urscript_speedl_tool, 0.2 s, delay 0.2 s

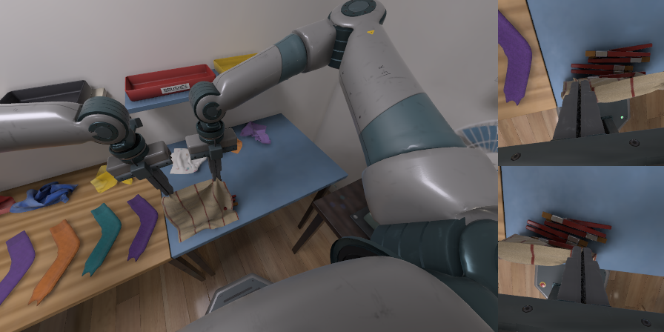R -109 446 339, -7 100 -2, 92 8 39, 2. L -252 443 281, 8 100 3, 92 -9 38, 2. Base. Head -23 49. Camera 651, 0 76 65, 100 0 0

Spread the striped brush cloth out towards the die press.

speedl(in_tool([0.000, 0.000, 0.000, 0.00, 0.00, 0.00]), a=5) # right
rq_move(255) # right
speedl(in_tool([0.000, 0.000, 0.000, 0.00, 0.00, 0.00]), a=5) # left
rq_move(255) # left
set_base([0.000, 0.000, 0.00])
set_head([0.00, 0.00])
